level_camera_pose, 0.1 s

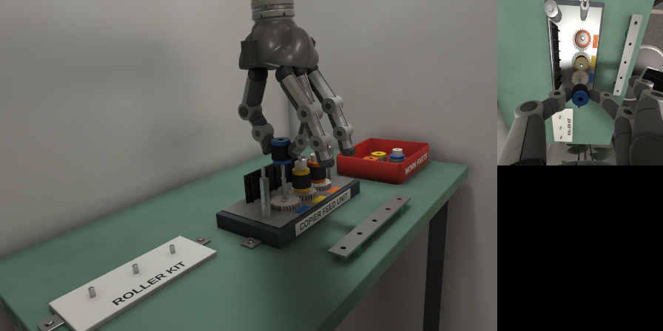R 38 139 560, 0 100 0, 74 0 -67, 26, tips 0 -26 176, 30 94 176, 0 24 178, -30 95 176. Camera 276, -3 30 96, 100 9 0
R510535390500600500574500433026t500500500i500500500m500500500r500500500

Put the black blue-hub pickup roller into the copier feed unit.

R510538390500600500574500433011t500508498m500487496
